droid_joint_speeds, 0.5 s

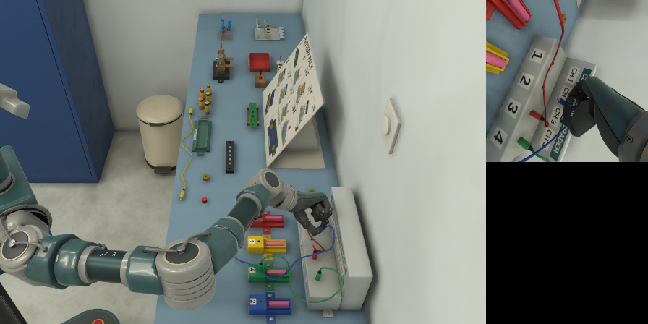R joints 111 51 -121 87 -132 58 -172, 687 -379 122, 20 -78 -60, 90 38 -19, 0, tips 18 38 105, 19 57 108, 7 45 63, -10 43 56, -22 42 51. Torso joints 571. Base. Camera 106 -840 1040, 42 59 -69, 82 -57 1

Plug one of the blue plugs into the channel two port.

[-0.08, -0.02, -0.04, -0.05, -0.06, -0.09, 0.06, 1.00, 0.000, 0.000, 0.000, 0.000, 0.000, 0.000, 0.000, 0.000, 0.000, 0.000, 0.000, 0.000, 0.000, 0.000, 0.000, 0.000, 0.000, 0.000, 0.000]
